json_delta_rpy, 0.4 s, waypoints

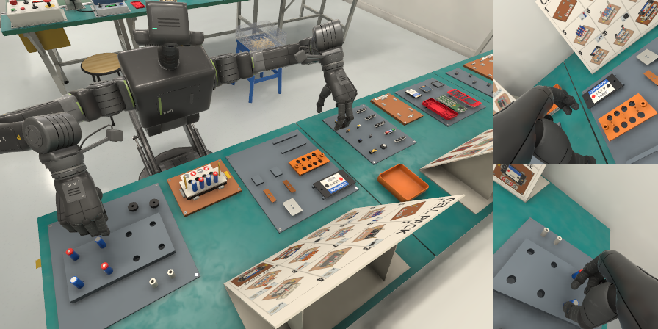R 560 -323 88, 0 0 -100, 100 -9 0, 10, tips 15 29 124, 16 65 126, 6 43 74, -10 40 66, -21 39 60. L 553 338 148, 0 0 -100, -100 0 0, 73, tips 15 -3 124, 24 -91 125, 6 -91 125, -10 -41 66, -21 -39 60. Base. Camera 960 -217 639, -55 37 -75, 50 86 5

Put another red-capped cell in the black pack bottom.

{"right": {"position": {"x": 4.0, "y": -29.0, "z": -7.6}, "rotation": {"roll": -0.3, "pitch": -0.2, "yaw": -0.2}, "grip": 0.10, "thumb": {"thumb_x": 0.1, "thumb_y": -0.1, "thumb_z": 0.0}, "index": {"index_x": -0.1, "index_y": -0.2, "index_z": 0.0}, "middle": {"middle_x": -0.3, "middle_y": 0.1, "middle_z": -0.4}, "ring": {"ring_x": -0.1, "ring_y": -0.2, "ring_z": 0.4}, "little": {"little_x": 0.3, "little_y": 0.0, "little_z": 0.2}}, "left": {"position": {"x": 0.1, "y": -0.1, "z": -0.1}, "grip": 0.77, "thumb": {"thumb_x": 0.1, "thumb_y": 0.7, "thumb_z": -0.1}, "index": {"index_x": 0.0, "index_y": -0.4, "index_z": -0.1}, "middle": {"middle_x": 0.0, "middle_y": -0.3, "middle_z": 0.0}, "ring": {"ring_x": 0.0, "ring_y": 0.0, "ring_z": -0.5}, "little": {"little_x": 0.2, "little_y": 0.0, "little_z": 0.1}}, "base": {"forward": -0.1, "left": 0.3, "turn_left": 0.0}}
